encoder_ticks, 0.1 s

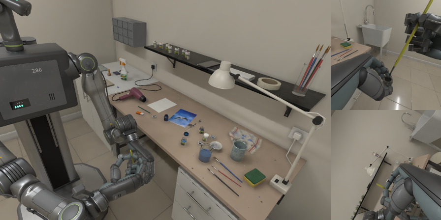R joints 54 -8 52 97 -77 19, 654 195 313, -71 68 19, 69 72 -2, 0, tips 21 45 127, 23 62 129, 8 53 74, -12 50 67, -26 49 61. L joints 17 8 125 6 -89 60, 645 216 139, 38 -52 -77, -81 -59 0, 25, tips 18 -32 148, 28 -73 149, 7 -75 149, -12 -51 67, -26 -50 61. Torso joints 690. Camera 1072 -53 795, -63 58 -53, 65 76 6
2660,1953,2642,3147,1175,2260,0,21,45,127,23,62,129,8,53,74,-12,50,67,-26,49,61,2245,2138,3469,2120,1038,2729,25,18,-32,148,28,-73,149,7,-75,149,-12,-51,67,-26,-50,61,690

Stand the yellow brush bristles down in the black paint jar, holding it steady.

2651,1948,2618,3148,1171,2227,1,22,52,124,24,57,126,8,53,75,-13,50,67,-25,49,62,2245,2139,3469,2120,1038,2729,10,19,-45,145,27,-66,147,7,-69,147,-12,-51,67,-25,-50,61,690
